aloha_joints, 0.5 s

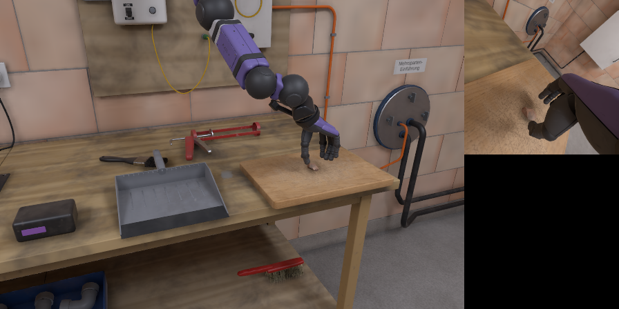R joints 77 15 46 -58 -45 -42, 255 -311 912, 0 -1 -100, 97 23 0, 48, tips 15 17 122, 21 81 123, 4 78 123, -12 79 120, -28 80 107. Torso joints 593. Base. Camera -251 -1042 1294, 31 87 -40, 94 -34 -1
[1.349, 0.270, 0.807, -1.012, -0.778, -0.740, 0.52, 0.015, 0.017, 0.122, 0.021, 0.081, 0.123, 0.004, 0.078, 0.123, -0.012, 0.079, 0.120, -0.028, 0.080, 0.107, 0.593, 0.000, 0.000, 0.000]

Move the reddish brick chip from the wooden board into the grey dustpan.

[1.341, 0.280, 0.750, -0.968, -0.749, -0.793, 0.48, 0.015, 0.017, 0.121, 0.021, 0.083, 0.123, 0.004, 0.078, 0.122, -0.012, 0.079, 0.120, -0.028, 0.080, 0.107, 0.593, 0.000, 0.000, 0.000]
